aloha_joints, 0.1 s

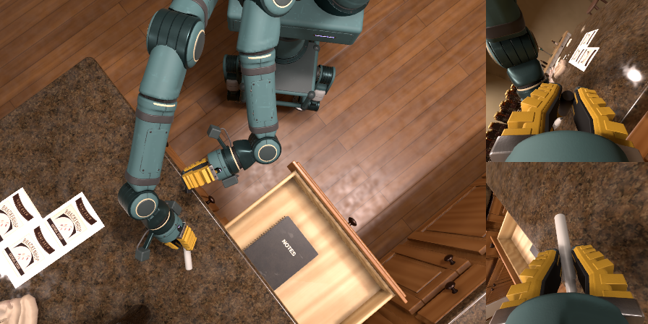R joints 1 59 -20 54 42 47 147, 799 -217 987, 48 44 -76, 7 -88 -47, 12. L joints -60 81 -60 92 152 74 -12, 642 -218 1038, 49 -87 -11, -42 -12 -90, 12. Torso joints 111. Camera 694 -86 1972, -11 -1 -99, -12 99 0
[-1.051, 1.405, -1.042, 1.610, 2.652, 1.296, -0.212, 0.14, 0.014, 1.036, -0.348, 0.941, 0.735, 0.815, 2.564, 0.14, 0.111]

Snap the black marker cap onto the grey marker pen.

[-1.031, 1.411, -1.032, 1.552, 2.622, 1.279, -0.254, 0.07, 0.034, 0.999, -0.339, 0.985, 0.772, 0.886, 2.652, 0.07, 0.110]
